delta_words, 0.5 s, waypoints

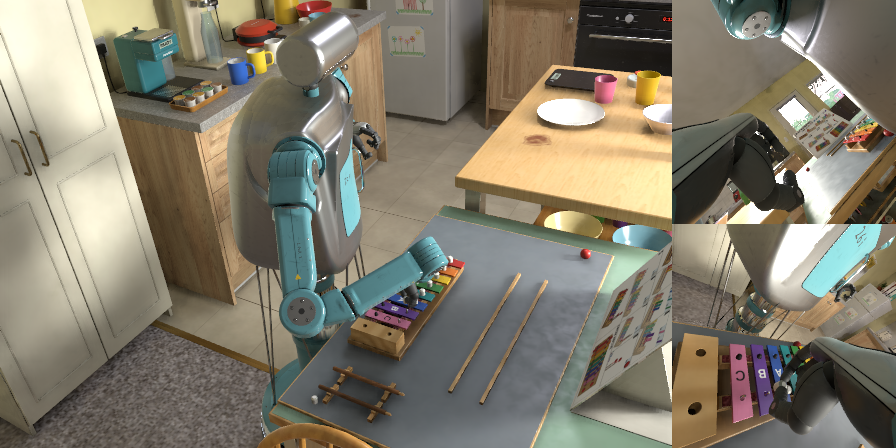R 73 1011 1204, 0 100 0, -23 0 97, 2, tips 17 34 106, 19 58 108, 7 45 63. L 33 917 1787, 50 64 -58, -42 76 49, 19, tips 16 -23 106, 17 -71 108, 7 -44 74. Base. Camera 1098, -5 54 84, 100 9 0

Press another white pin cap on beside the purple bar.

R down 22 tipaway 1 tipright 3 close 2t502507497i501491495m500500500 L right 0 tipaway 0 open 1t500500500i500500500m500500500 B500500500
